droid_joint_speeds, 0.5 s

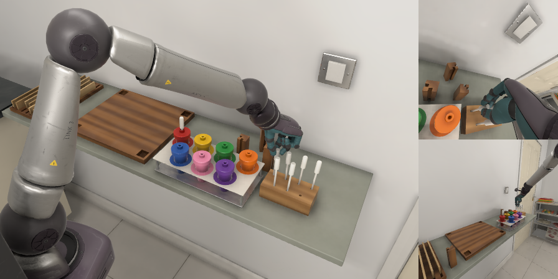R joints 35 29 -19 92 26 25 -21, 455 -427 140, 0 0 -100, 68 -73 0, 4, tips 15 35 125, 25 53 126, 6 57 126, -10 40 66, -21 39 59. Torso joints 696. Base. Camera -289 -422 762, 76 18 -63, 23 -97 -1

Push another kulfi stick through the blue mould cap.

[-0.07, -0.09, -0.10, -0.09, -0.09, 0.19, 0.10, 1.00, 0.000, 0.000, 0.000, 0.000, 0.000, 0.000, 0.000, -0.002, 0.000, 0.000, 0.003, -0.006, -0.001, 0.000, -0.006, 0.000, 0.000, 0.000, 0.000]
